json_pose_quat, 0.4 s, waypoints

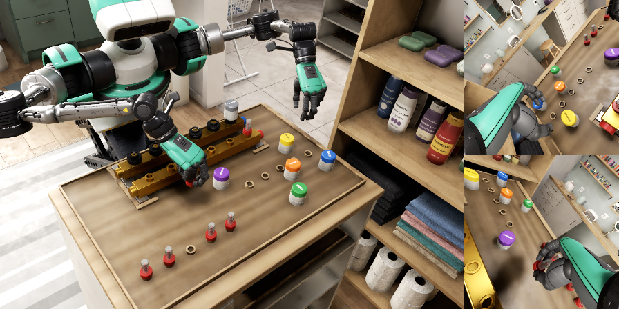R 588 -86 970, 1 0 -100, 86 51 0, 18, tips 15 31 123, 23 64 125, 5 65 125, -10 43 56, -22 42 51. L 575 307 1023, 0 -1 -100, -94 33 0, 47, tips 15 -16 124, 24 -78 125, 6 -78 125, -10 -40 66, -21 -39 59. Base. Camera 1216 -487 1707, -57 49 -66, 60 80 6
{"right": {"position": [0.588, -0.086, 0.970], "rotation": [0.003, 0.494, 0.869, 0.000], "gripper": 0.018, "thumb": [0.015, 0.031, 0.123], "index": [0.023, 0.064, 0.125], "middle": [0.005, 0.065, 0.125], "ring": [-0.010, 0.043, 0.056], "little": [-0.022, 0.042, 0.051]}, "left": {"position": [0.575, 0.307, 1.023], "rotation": [0.003, 0.578, -0.816, 0.003], "gripper": 0.047, "thumb": [0.015, -0.016, 0.124], "index": [0.024, -0.078, 0.125], "middle": [0.006, -0.078, 0.125], "ring": [-0.010, -0.040, 0.066], "little": [-0.021, -0.039, 0.059]}, "base": [0.000, 0.000, 0.000]}

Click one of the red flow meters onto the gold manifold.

{"right": {"position": [0.510, -0.036, 0.980], "rotation": [-0.001, 0.493, 0.870, -0.001], "gripper": 0.003, "thumb": [0.018, 0.069, 0.104], "index": [0.020, 0.044, 0.117], "middle": [0.005, 0.044, 0.115], "ring": [-0.010, 0.042, 0.056], "little": [-0.021, 0.041, 0.052]}, "left": {"gripper": 0.048, "thumb": [0.016, -0.015, 0.124], "index": [0.024, -0.079, 0.125], "little": [-0.021, -0.039, 0.060]}}
